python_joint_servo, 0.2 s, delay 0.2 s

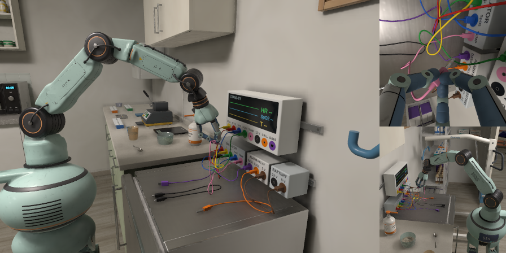R joints 118 41 78 23 45 -13, -288 -628 205, -2 -40 -92, -45 -82 36, 4, tips 0 -14 146, 3 2 142, -11 7 146. Torso joints 281. Base. Camera -1089 -197 483, 90 -36 -24, -37 -93 0
arm.servo_j([2.055, 0.720, 1.353, 0.397, 0.787, -0.230])
arm.gripper.move(0.004)
arm.move_thumb(0.000, -0.014, 0.146)
arm.move_index(0.003, 0.002, 0.142)
arm.move_middle(-0.011, 0.007, 0.146)
torso.move(0.281)
base.move(0.000, 0.000, 0.000)

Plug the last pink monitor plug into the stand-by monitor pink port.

arm.servo_j([2.063, 0.688, 1.440, 0.677, 0.536, 0.002])
arm.gripper.move(0.000)
arm.move_thumb(0.000, -0.005, 0.141)
arm.move_middle(-0.004, -0.004, 0.140)
